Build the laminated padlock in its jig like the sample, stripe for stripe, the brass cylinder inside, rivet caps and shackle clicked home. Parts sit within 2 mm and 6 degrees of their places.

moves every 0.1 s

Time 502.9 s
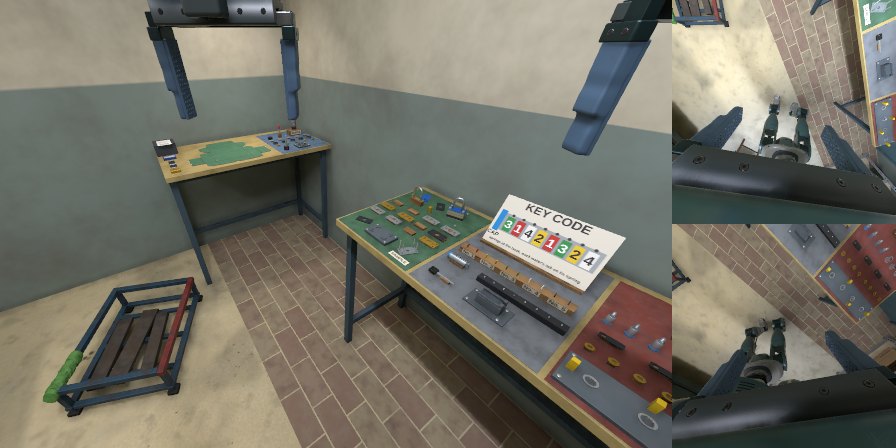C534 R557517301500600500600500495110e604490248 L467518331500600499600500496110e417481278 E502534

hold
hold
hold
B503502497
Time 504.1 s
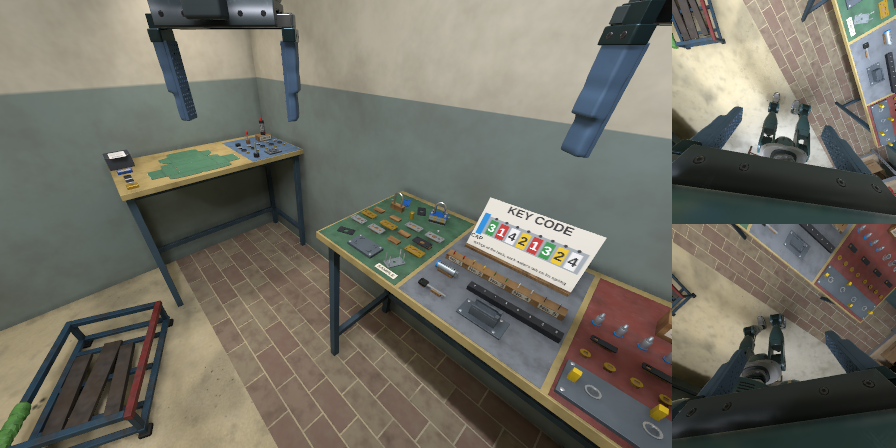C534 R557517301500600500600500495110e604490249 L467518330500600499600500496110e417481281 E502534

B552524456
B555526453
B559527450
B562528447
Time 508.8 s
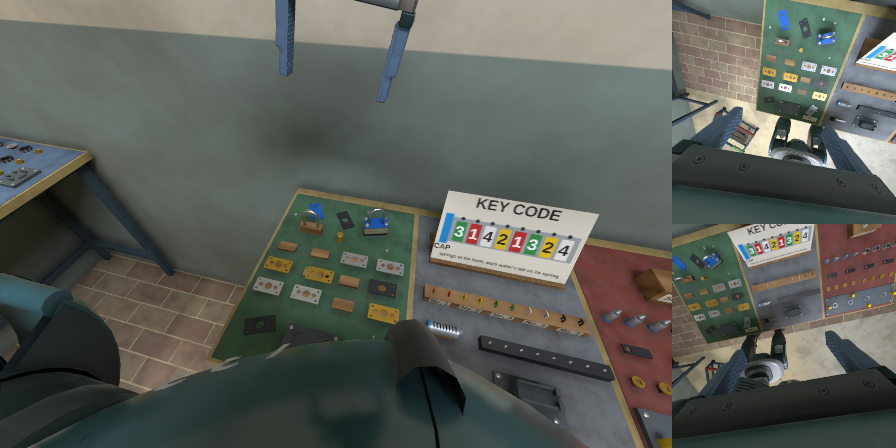C548 R572512288500600500597500474110e606484227 L494535334482598496594516469110e435484306 E514548

L511560482499508510500e514534528
L511561477500509508500e513539527
L512560472500510505500e514543526
L513556468500511502500e513546524
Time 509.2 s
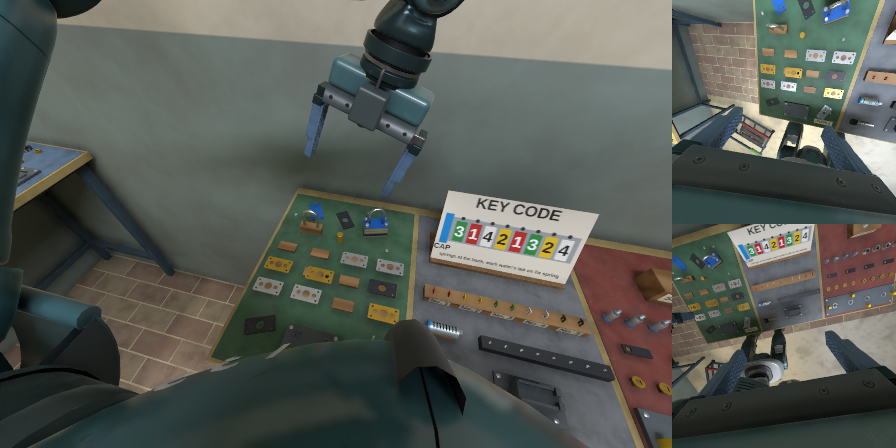C548 R572512288500600500597500474110e606484227 L499561324469595499586527457110e441500318 E514548

L514551465500511499500e513547520
L514546462500510496500e512548516
L515539460500509493500e509549513
L515532460500508490500e508548509
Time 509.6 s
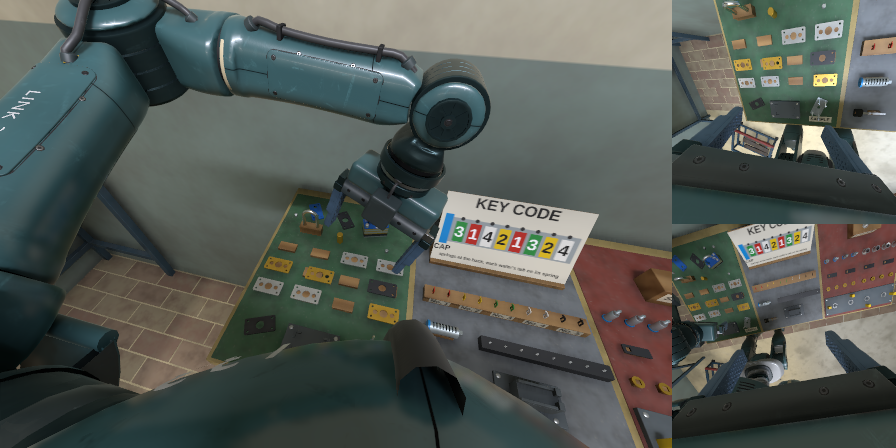C548 R572512288500600500597500474110e606484227 L504581308474597503580523444110e446521325 E514548

L514525462499506489500e505544506
L513518465498504488500e504541503
L512512469497503489500e505535500
L509509473497502490500e503528499
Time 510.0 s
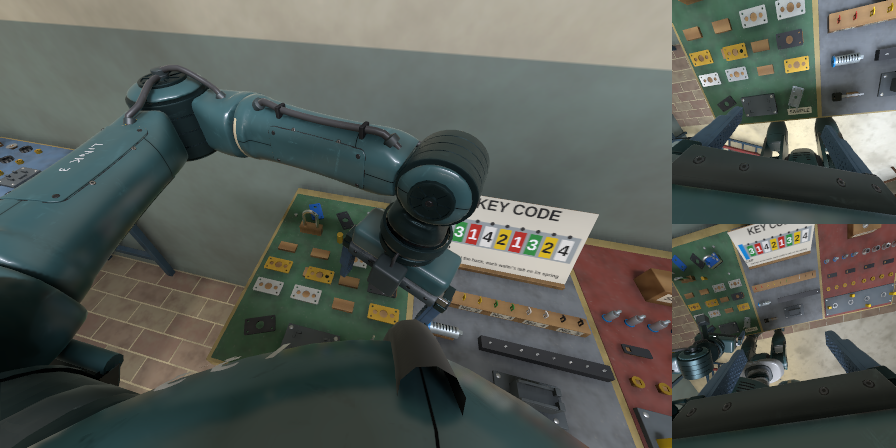C548 R572512288500600500597500474110e606484227 L510589292491600503578509438110e449538326 E514548

L507505479498501492500e501524499
L505502486499500494500e503515498
L503501493499500497500e501508499
L501501498
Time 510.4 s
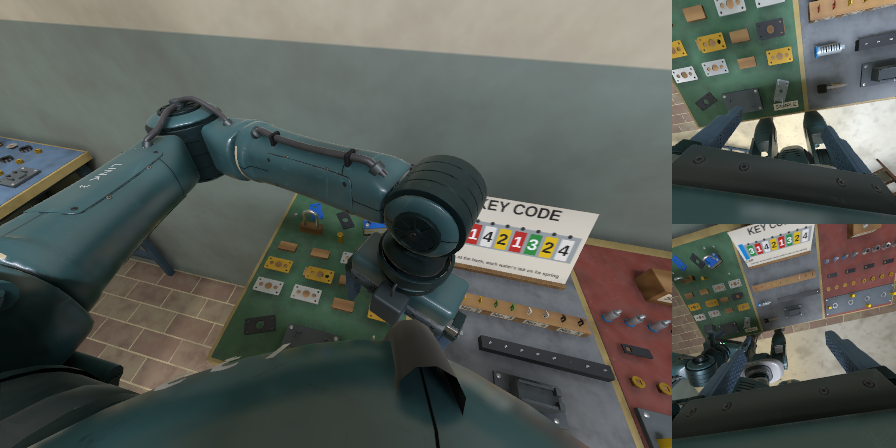C548 R572512288500600500597500474110e606484227 L512590286500600500578500438110e450545326 E514548

hold
hold
L500502500500500500460
L499512500500500500460
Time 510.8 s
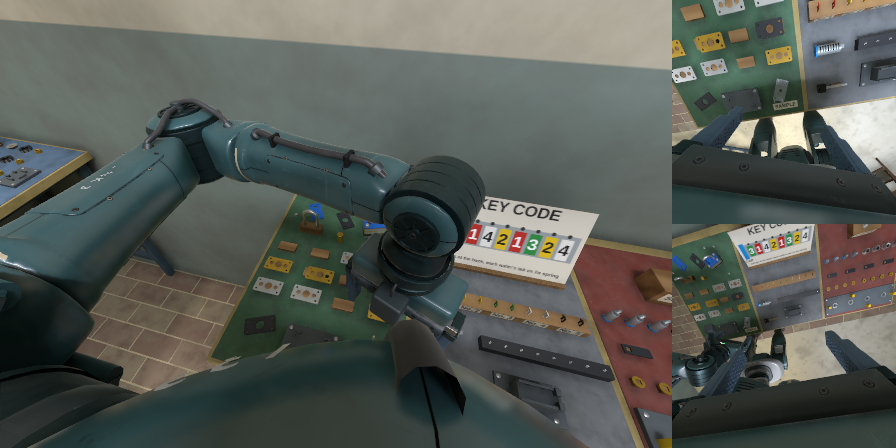C548 R572512288500600500597500474110e606484227 L512591286500600500578500438105e450545326 E514548

L498524500500500500460
L498537501500500500460
L498545501500499500460
L497549501500499500468
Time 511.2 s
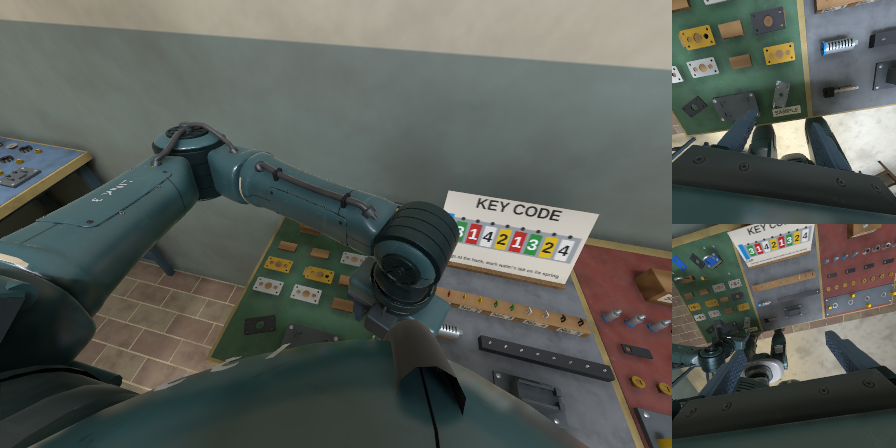C548 R572512288500600500597500474110e606484227 L511605286500600500579500438069e447553325 E514548

L497549501
L498543501
L498534501
L499520501500499500500
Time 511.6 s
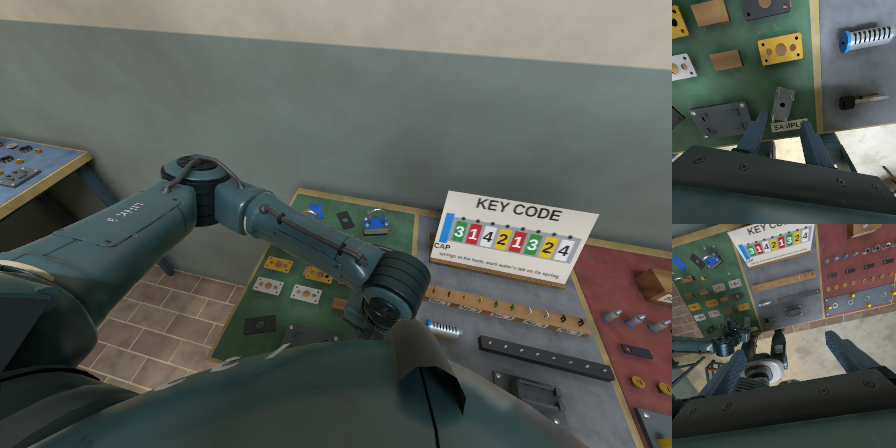C548 R572512288500600500597500474110e606484227 L511622286500600500579500438046e445563322 E514548

hold
L500500500
hold
hold
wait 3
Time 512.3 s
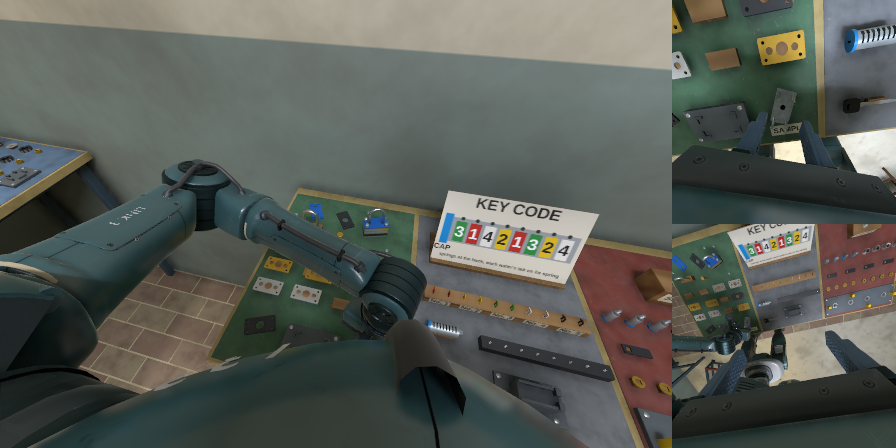C548 R572512288500600500597500474110e606484227 L510625286500600500579500439046e445564322 E514548

L500500501
hold
hold
hold
L499505501
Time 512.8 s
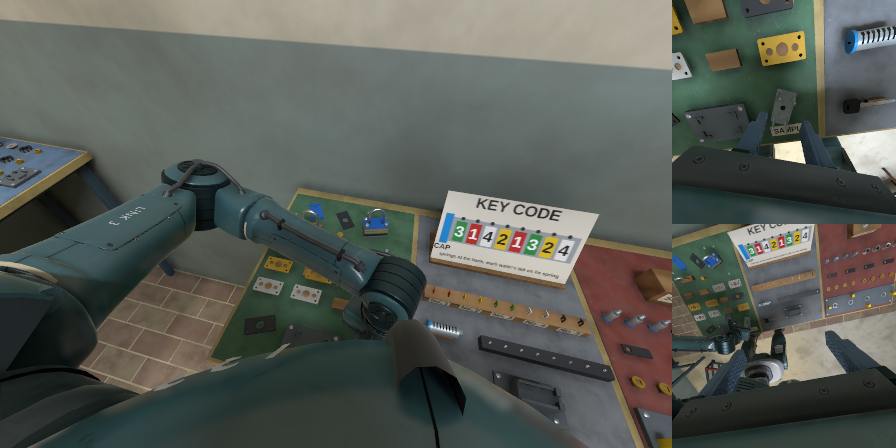C548 R572512288500600500597500474110e606484227 L510625286500600500579500439046e444564322 E514548

L499511502500501500500
L499514501
L500512500
L500507500
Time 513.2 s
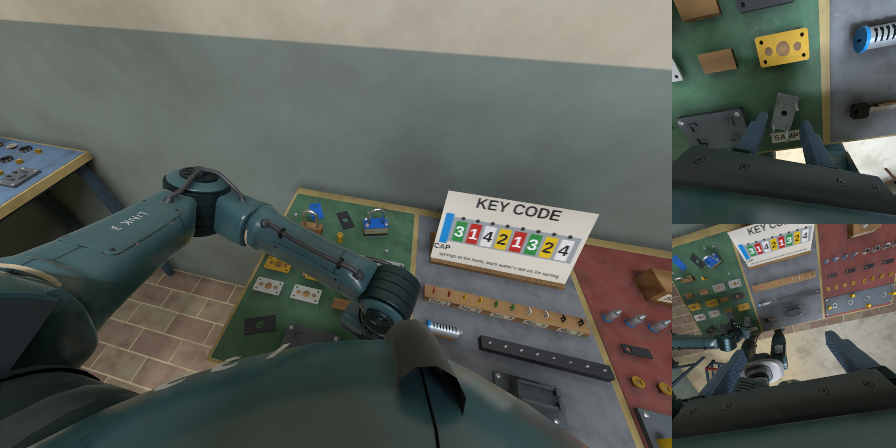C548 R572512288500600500597500474110e606484227 L510630287500600500579500438046e444566321 E514548

hold
hold
L500507500
L500513500e500504498
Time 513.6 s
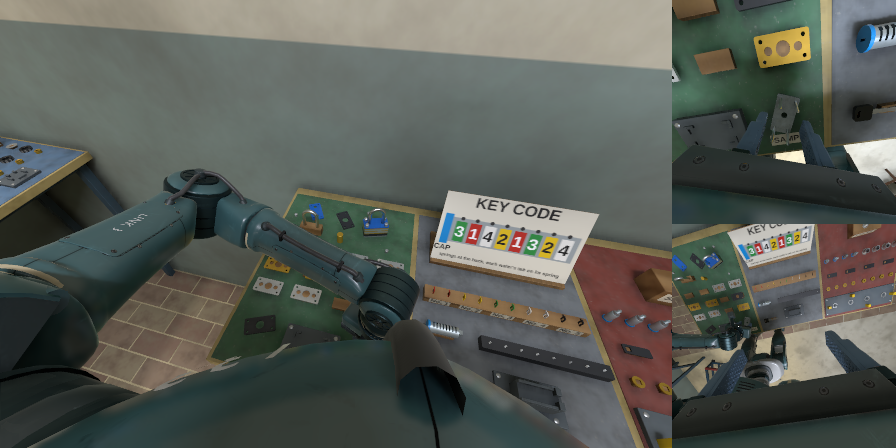C548 R572512288500600500597500474110e606484227 L510633287500600500579500438046e444567321 E514548

L500517500e501504498
L500516500
L500512500
L500508500
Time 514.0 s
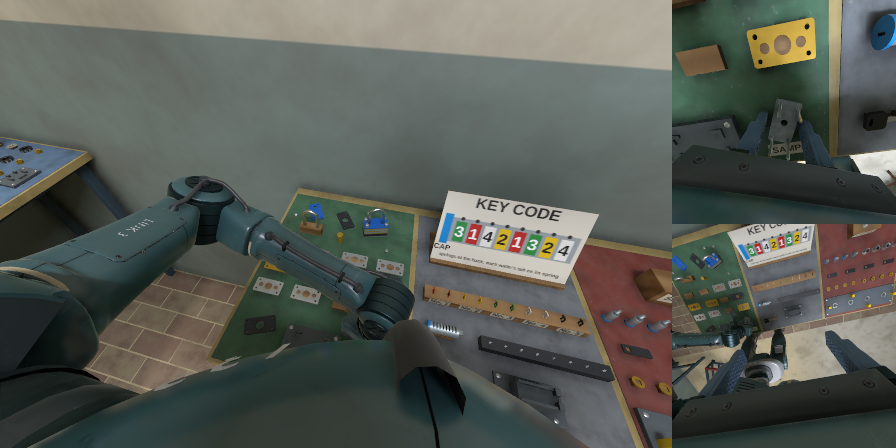C548 R572512288500600500597500474110e606484227 L510638287500600500579500438046e444569320 E514548

hold
L500501500
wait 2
L500500500500500500460
L500500500500500500460
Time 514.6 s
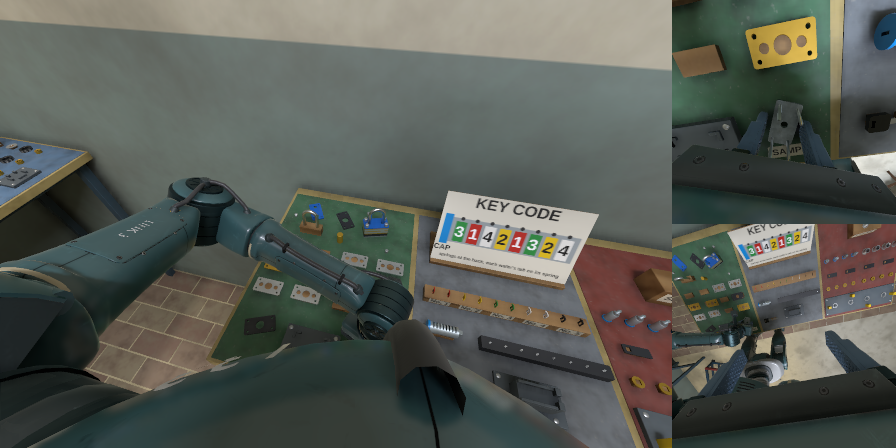C548 R572512288500600500597500474110e606484227 L510639287500600500579500438041e444569319 E514548

L500500500500500500460
hold
hold
hold
L497496500500504500500
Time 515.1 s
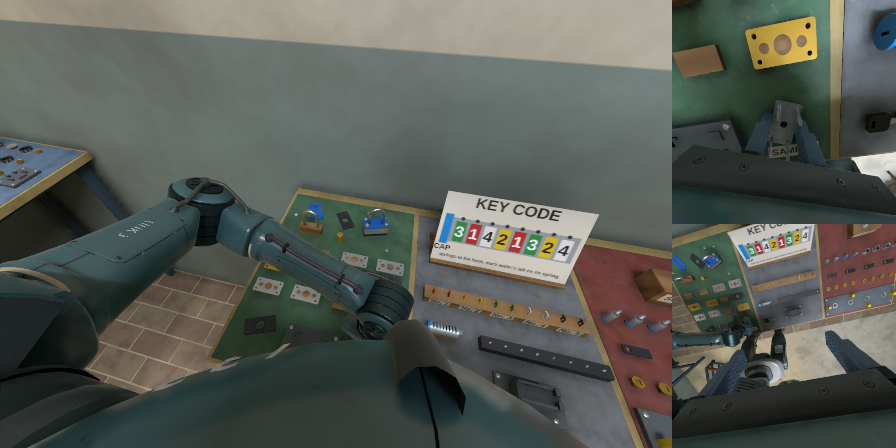C548 R572512288500600500597500474110e606484227 L510639287500600500579500438034e444569319 E514548

L493490501500510500500
L487486502500518500500
L481486503500525500500
L477489504500528500500
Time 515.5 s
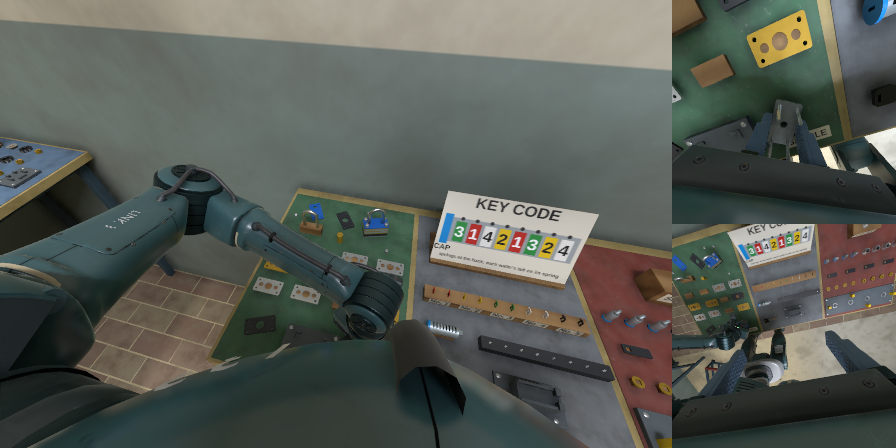C548 R572512288500600500597500474110e606484227 L505634288500600500561500421034e439564322 E514548

L476493503500529500500
L476496503500529501500e481481505
L477499504500529501500
L477500504500529500500
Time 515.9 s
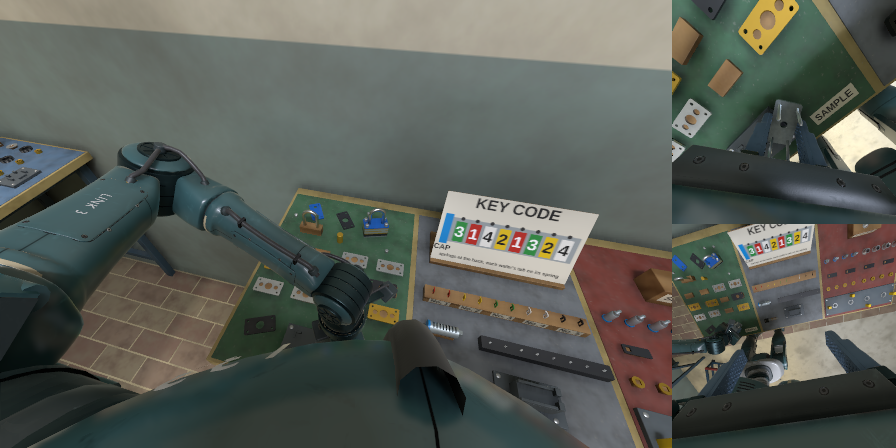C548 R572512288500600500597500474110e606484227 L495632289500600500523500403034e431557324 E514548

L475501504500529500500
L473502504500528501500
L472503504500526501500
L478503503500520500500
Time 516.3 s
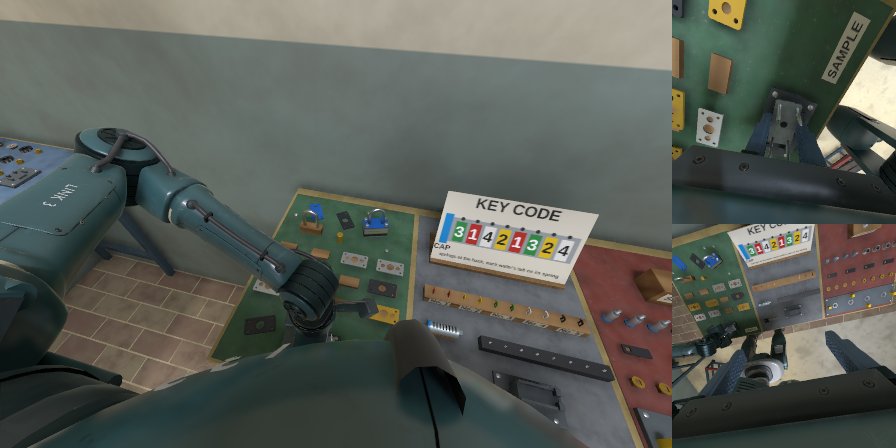C548 R572512288500600500597500474110e606484227 L483633291500600500482500402034e421552323 E514548

Le492493499
L498500500
hold
hold
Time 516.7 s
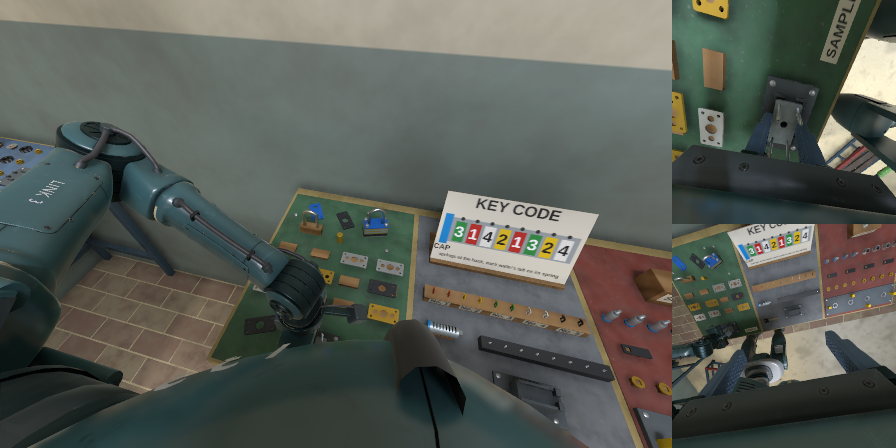C548 R572512288500600500597500474110e606484227 L481634291500600500474500403034e418550323 E514548

hold
hold
L500500500500501500500
hold
hold
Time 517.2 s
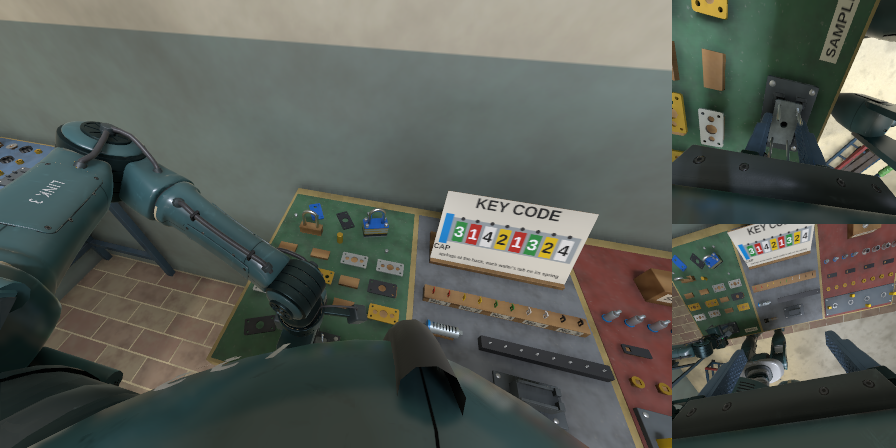C548 R572512288500600500597500474110e606484227 L481634291500600500473500404034e418550323 E514548

L499501499498500504500
L498502498496500507500
L499503498496500505500
L500504500
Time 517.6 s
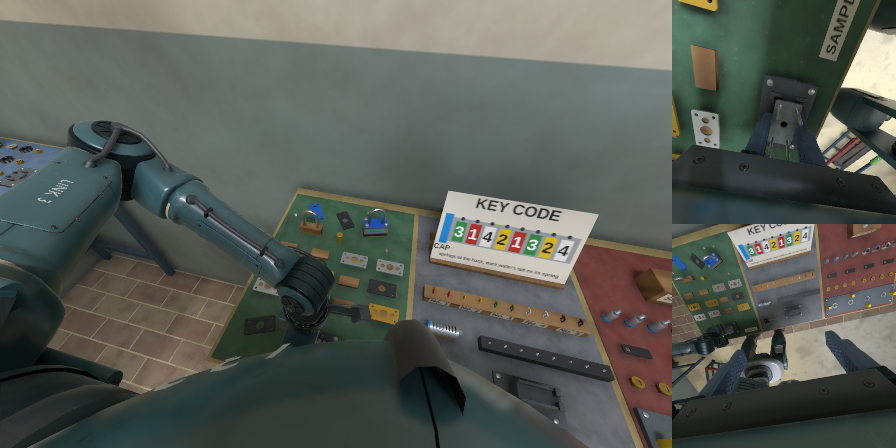C548 R572512288500600500597500474110e606484227 L480635291493600495473494404034e421550323 E514548

L501503501
L503501502
L503501502502500499500
L502501501503500497500
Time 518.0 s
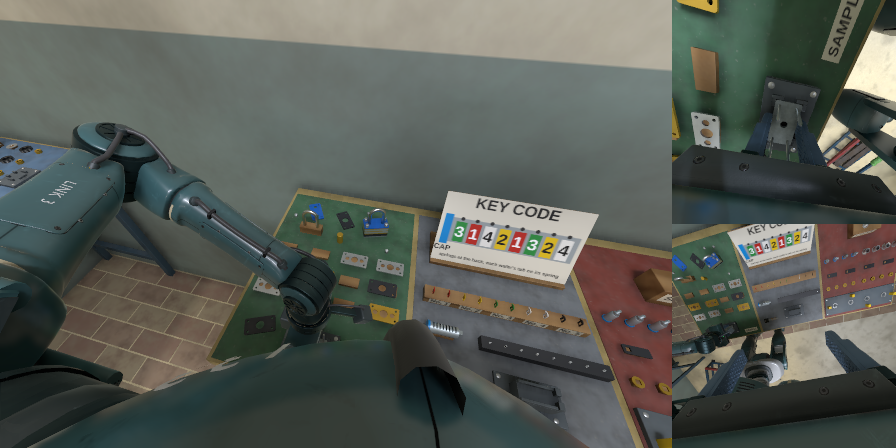C548 R572512288500600500597500474110e606484227 L481635291494600497473495404034e422551324 E514548

L501502501503500495500
L501503500503500495500
L500502500
L500500500501501498500
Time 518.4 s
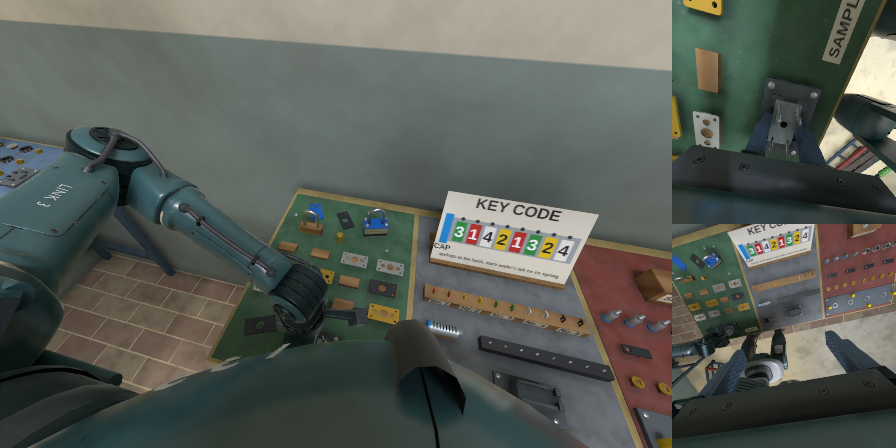C548 R572512288500600500597500474110e606484227 L481636291499600500473500404034e420552323 E514548

hold
hold
L500501500500500500500
hold
hold
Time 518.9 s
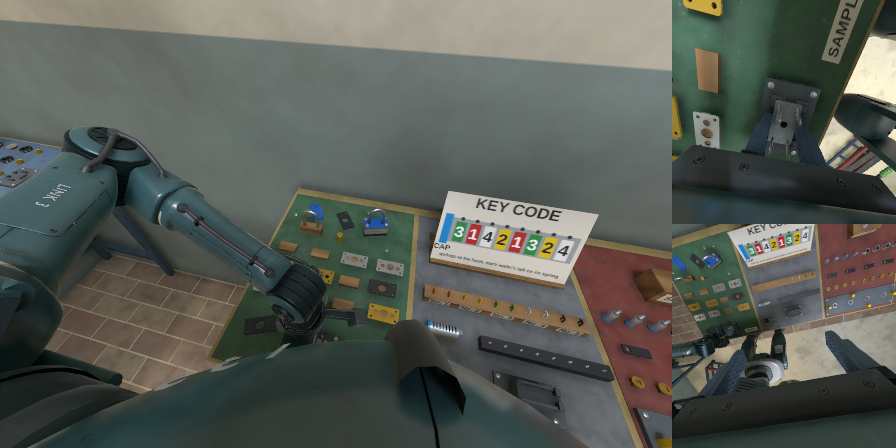C548 R572512288500600500597500474110e606484227 L481636291500600500473500404034e419552323 E514548

L500501500500500500512
hold
hold
hold
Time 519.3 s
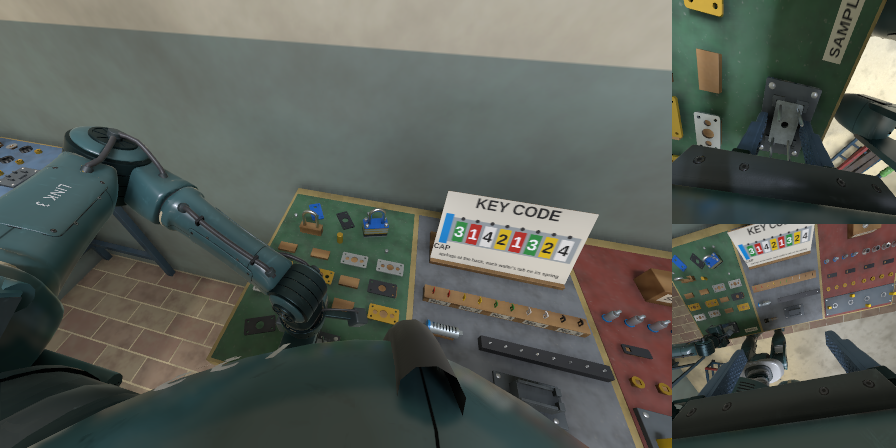C548 R572512288500600500597500474110e606484227 L481636291500600500473500404045e419552323 E514548

L498495499500499500500
L497485500500497500500
L493474503500494499500
L486466507500490500500
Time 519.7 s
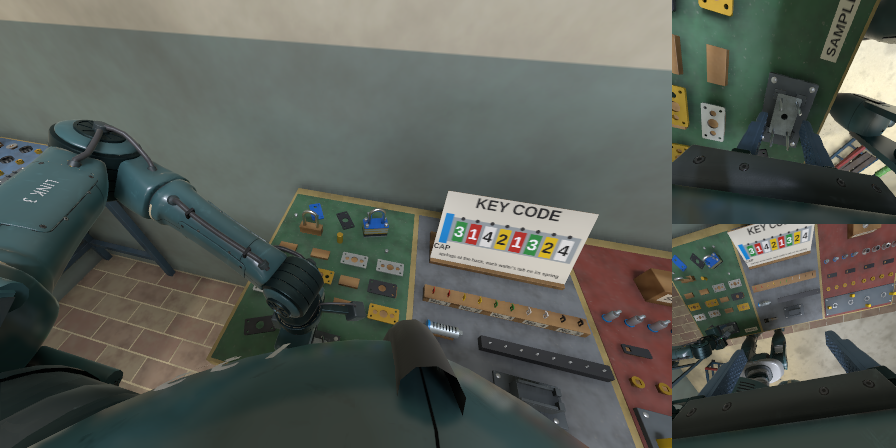C548 R572512288500600500597500474110e606484227 L479630292500600500477500403046e416548322 E514548

L476471510500487500500
L467484514500485500500e455483481
L462501517500484500500e455490476
L462514517500485500500
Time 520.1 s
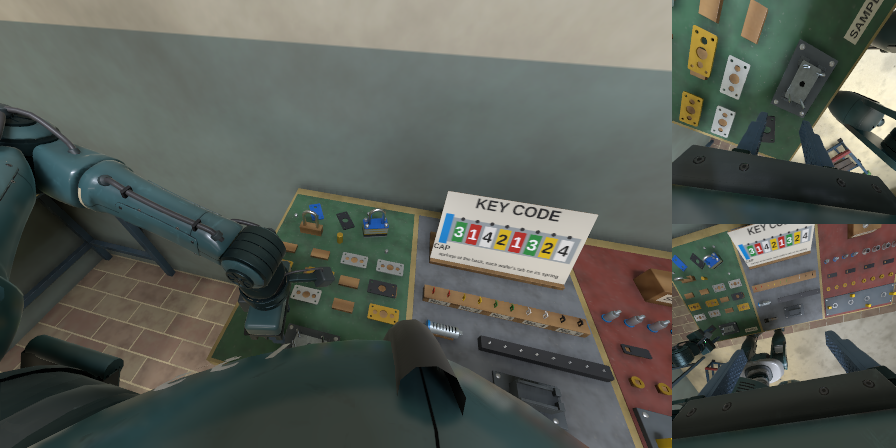C548 R572512288500600500597500474110e606484227 L467623298500600500498500400046e399541315 E514548

L466520515500487500500
L471519513500491500500
L480514509500494501500
L491506504
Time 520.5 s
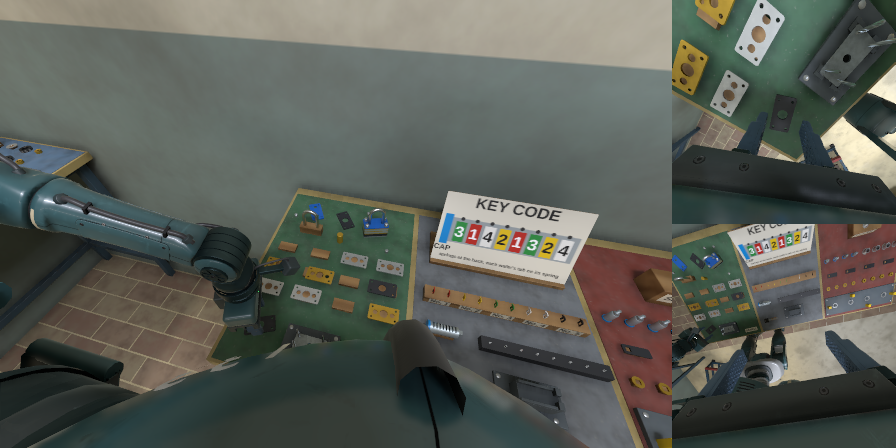C548 R572512288500600500597500474110e606484227 L455630303500600500512500401046e387543306 E514548

hold
hold
L500500500
hold
hold
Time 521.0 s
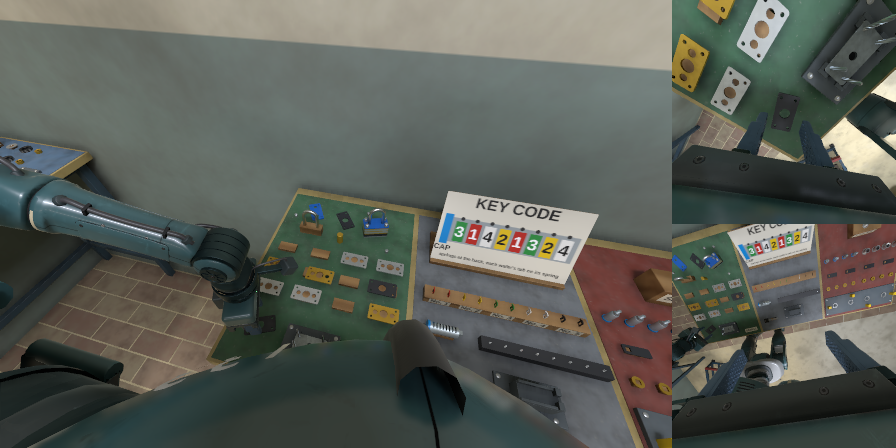C548 R572512288500600500597500474110e606484227 L454631303500600500513500401046e387543306 E514548

L500507499
L499514499
L499517499500501500500
L500516500
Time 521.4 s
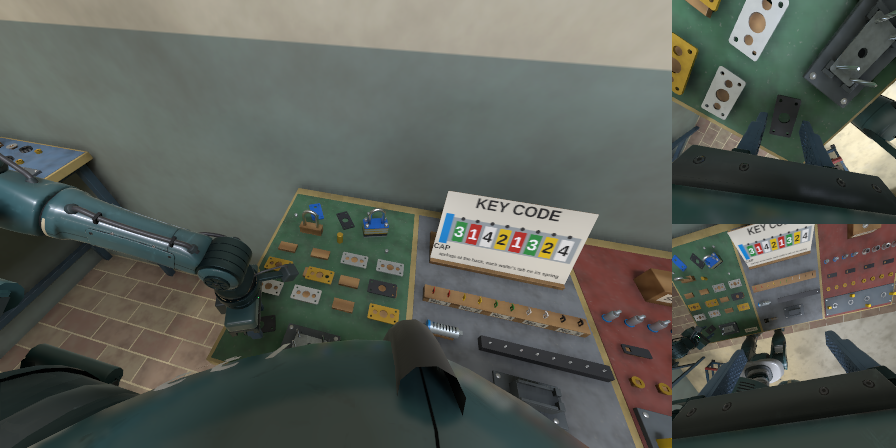C548 R572512288500600500597500474110e606484227 L454636303499600500513500401046e388545307 E514548

L501512500
L500508500
L500504500
hold
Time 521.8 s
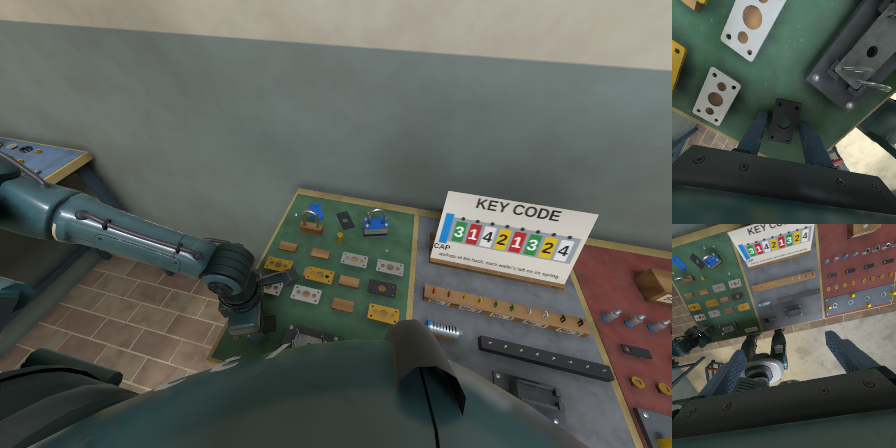C548 R572512288500600500597500474110e606484227 L454639303500600500513500401046e389547307 E514548

hold
L500501500500500499460
L500501500500500499460
L500500501501500500460
L500500502501500501465
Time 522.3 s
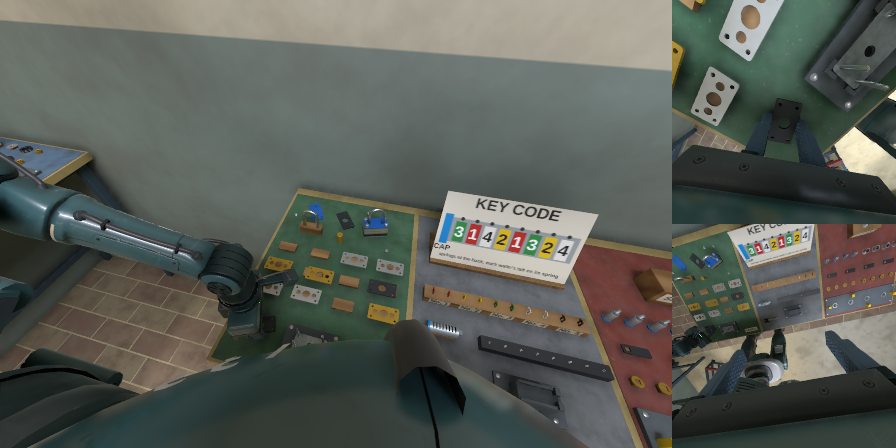C548 R572512288500600500597500474110e606484227 L454639303500600500513500401034e388547307 E514548

L500500501500500500500
hold
L501497500
L503489499500502500500
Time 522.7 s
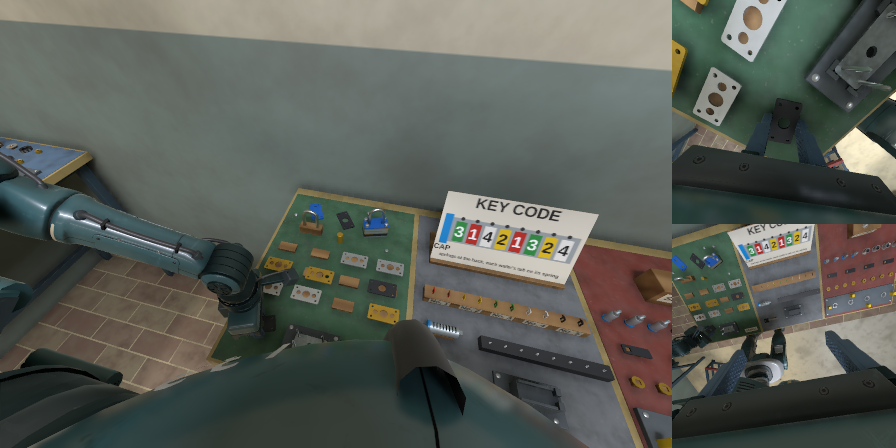C548 R572512288500600500597500474110e606484227 L454639303500600500512500401033e389547307 E514548

L508479496500505500500
L514471493500509500500e508487508
L521468490500513501500
L527468488500515501500
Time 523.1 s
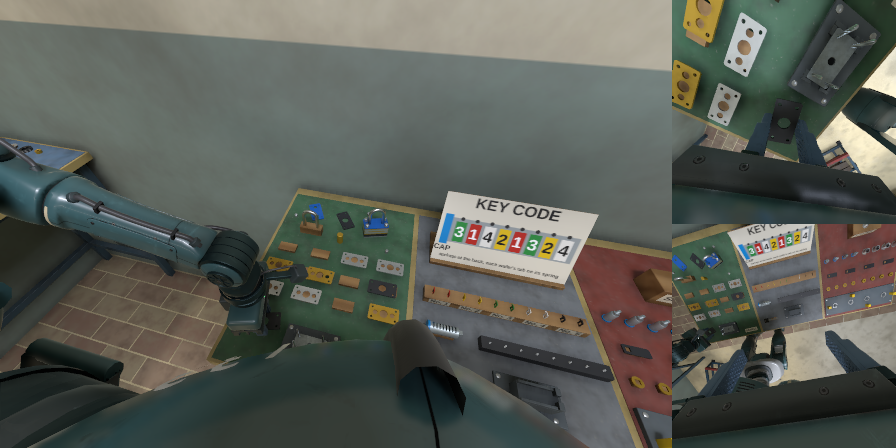C548 R572512288500600500597500474110e606484227 L460628300500600500500500400033e392542310 E514548

L533477486500515500500
L538491484500515500500
L537501484500513500500
L533505486500510500500e543507519
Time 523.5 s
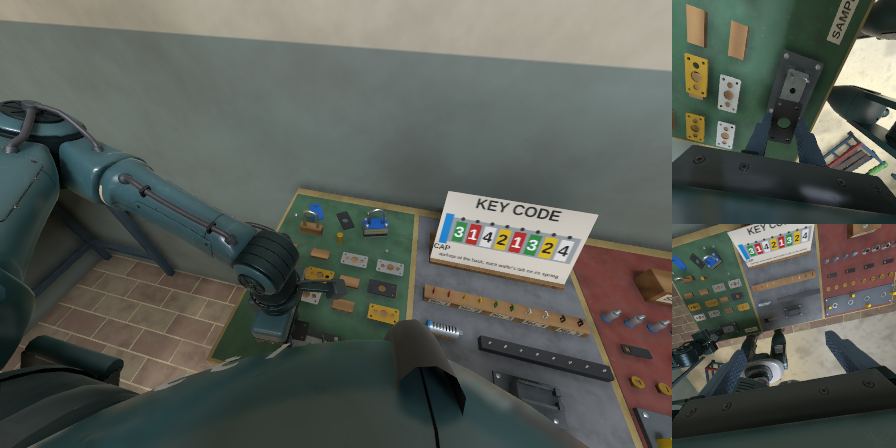C548 R572512288500600500597500474110e606484227 L475622294500600500479500402033e409543320 E514548

L523505490499506499500e531506510
L511503495e514502504
L502501499e504500500
hold
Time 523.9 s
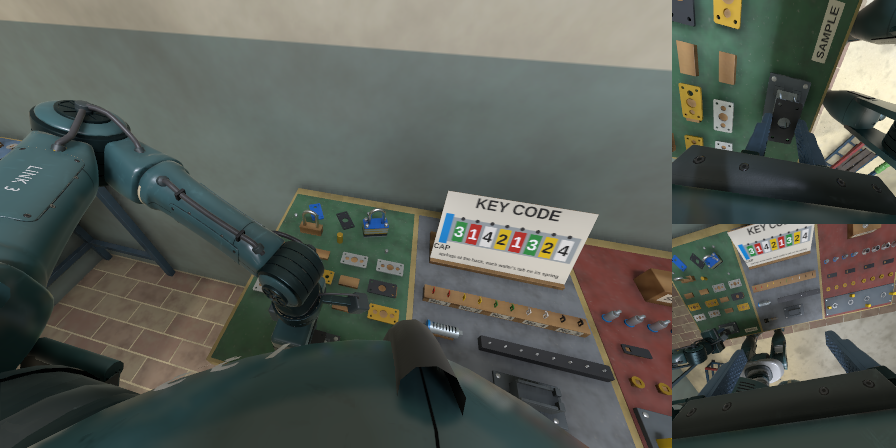C548 R572512288500600500597500474110e606484227 L481624291500600500474500404033e417544323 E514548

hold
hold
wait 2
L500502501
L500505501
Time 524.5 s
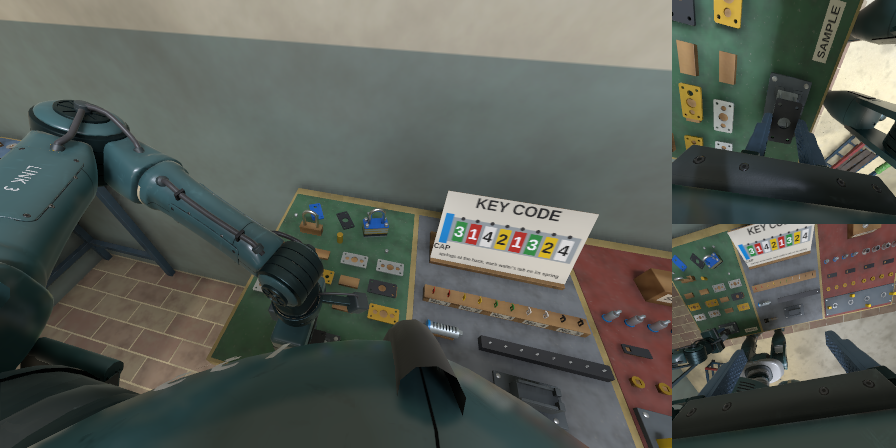C548 R572512288500600500597500474110e606484227 L481624291500600500474500404033e417544323 E514548

L500506501
L500507500
L500510500
L500514500
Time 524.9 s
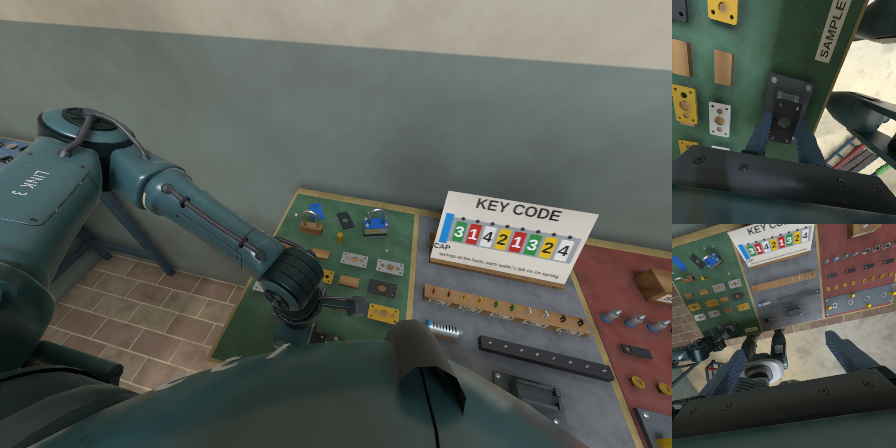C548 R572512288500600500597500474110e606484227 L481628291500600500474500404033e417546323 E514548

L500516500
L500516500
L500513500
L500509500
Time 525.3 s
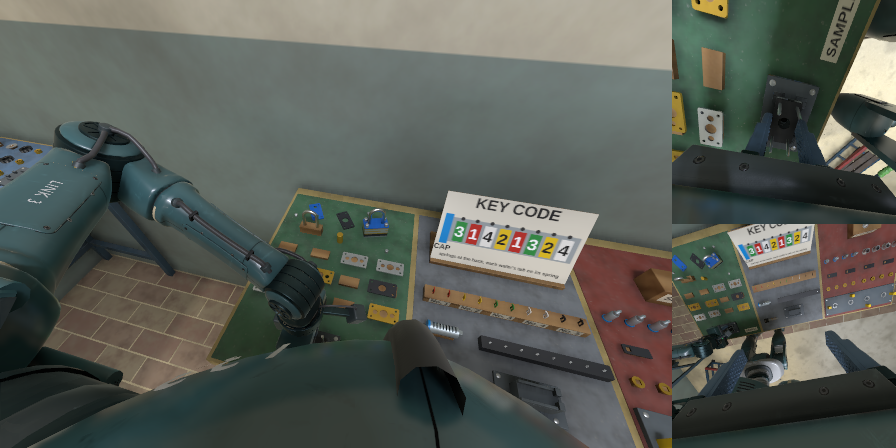C548 R572512288500600500597500474110e606484227 L481634291500600499474500404033e418550323 E514548

L500505500
hold
hold
hold
L499500500501500500513
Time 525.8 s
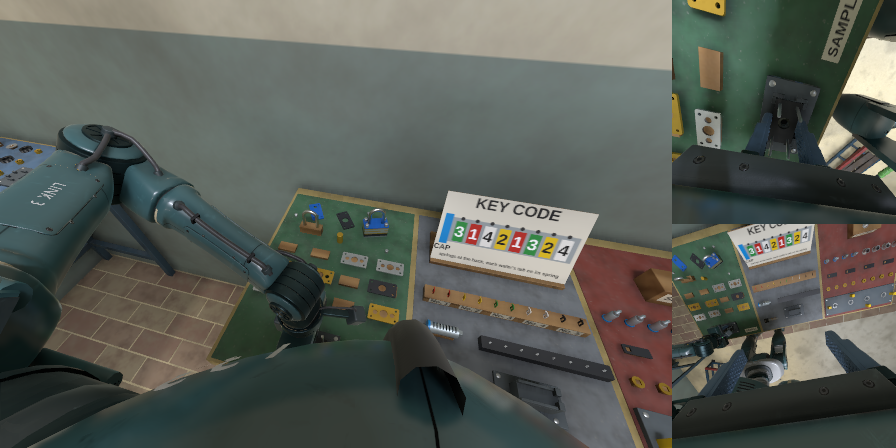C548 R572512288500600500597500474110e606484227 L481635291500600500474500404033e418551323 E514548

hold
L500500500
hold
hold
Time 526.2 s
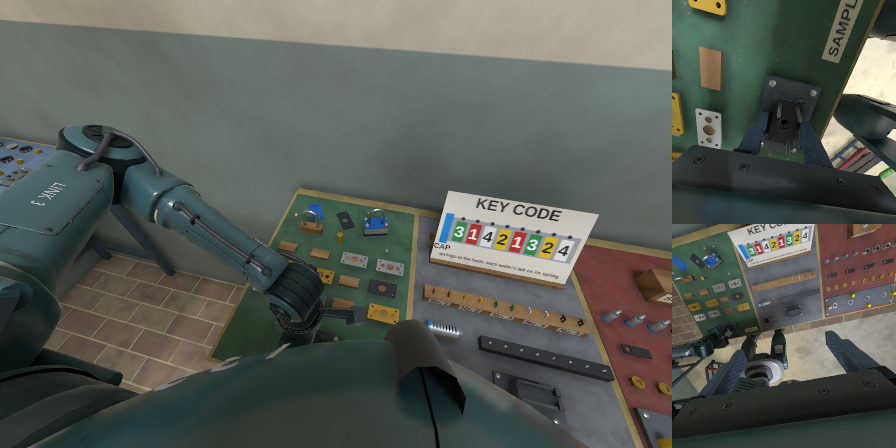C548 R572512288500600500597500474110e606484227 L480635291500600500474501404046e418551323 E514548

hold
L500492500
L500479501
L502468509500503500500
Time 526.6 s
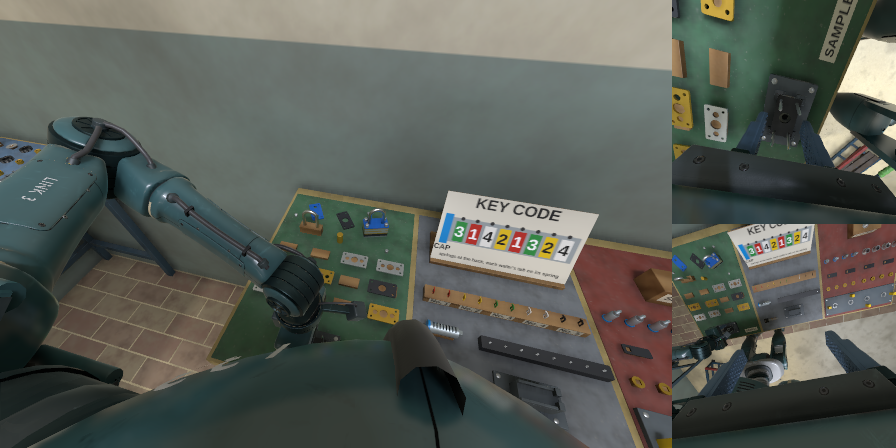C548 R572512288500600500597500474110e606484227 L481629292501600500473500404046e418548323 E514548

L505463522499508501500
L509470536500512501500
L512485547500515500500
L513498553500517500500e504489502
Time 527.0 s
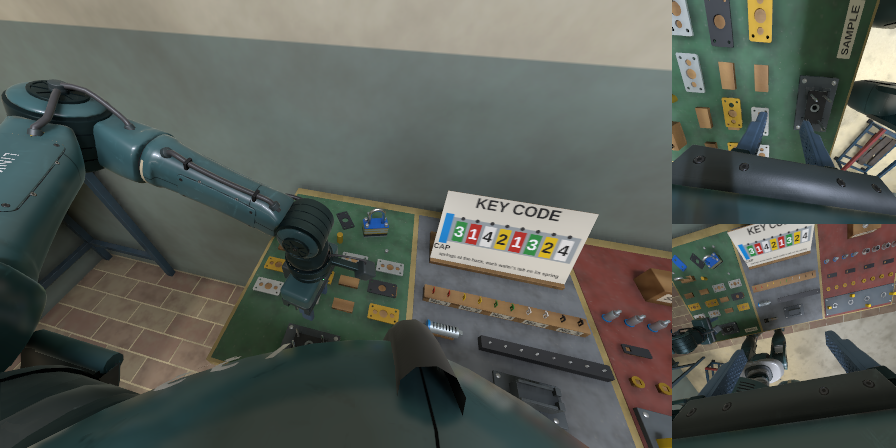C548 R572512288500600500597500474110e606484227 L485619308500600500456500410046e416538323 E514548

L513504556500518500500e509494503
L514506555500520500500e513499504
L514506555500521500500e516503504
L514507555501521500500e517506504
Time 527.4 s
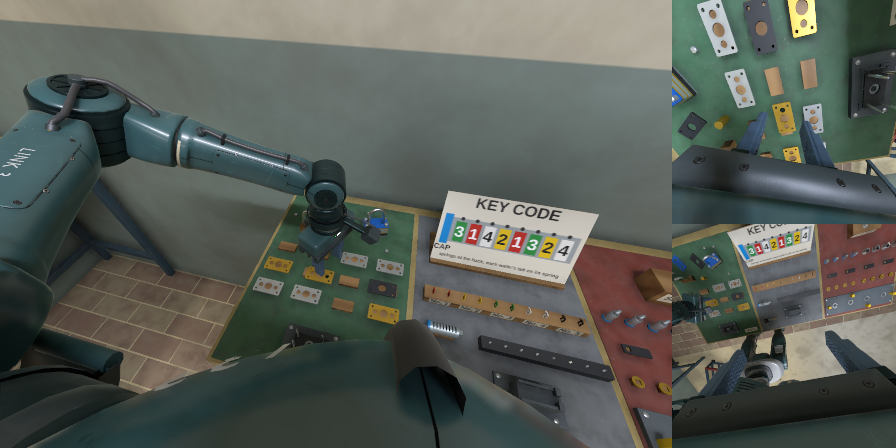C548 R572512288500600500597500474110e606484227 L491622332500600499432499427046e421538325 E514548

L513507555501521500500e520508504
L513507554501520500500e524510504
L514507555501520500500e530511504
L514508554500519500500e533514502
